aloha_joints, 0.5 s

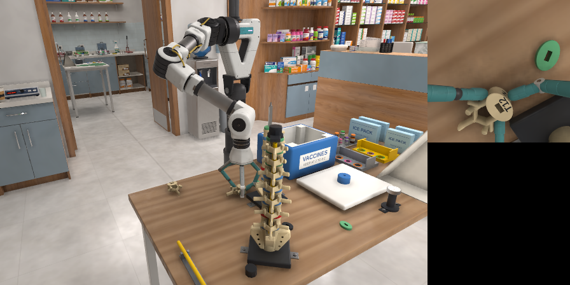R joints 66 59 -98 91 75 -61 14, 537 -410 -16, 0 0 -100, 92 39 0, 32, tips 0 -23 167, 18 10 167, -20 13 168. Torso joints 407. Base. Camera 1259 -1007 566, -78 52 -36, 56 83 -3
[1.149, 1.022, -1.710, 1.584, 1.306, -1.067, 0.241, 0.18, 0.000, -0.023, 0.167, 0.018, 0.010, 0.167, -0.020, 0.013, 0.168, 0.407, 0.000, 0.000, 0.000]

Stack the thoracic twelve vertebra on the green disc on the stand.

[1.227, 1.088, -1.688, 1.689, 1.336, -1.160, 0.203, 0.09, 0.000, -0.019, 0.165, 0.015, 0.007, 0.166, -0.015, 0.009, 0.166, 0.407, 0.000, 0.000, 0.000]
